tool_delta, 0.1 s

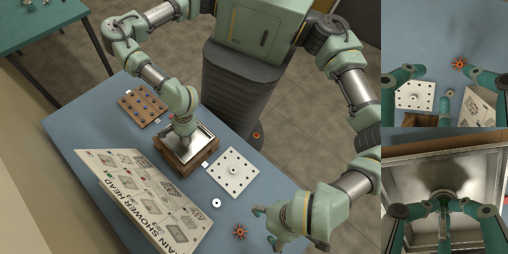R -28 726 354, 0 100 0, -11 0 99, 15, tips 0 -16 145, 13 7 144, -13 8 145. L 221 660 46, 0 100 0, -14 0 -99, 62, tips 0 39 146, 34 -20 147, -34 -19 147. Base. Camera 818, -1 88 48, 100 1 0

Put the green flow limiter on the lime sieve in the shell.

R500499482500500500521t500491502i510506502m491505502 L466515560500500483499t500500500i500500500m500499500 B500500500
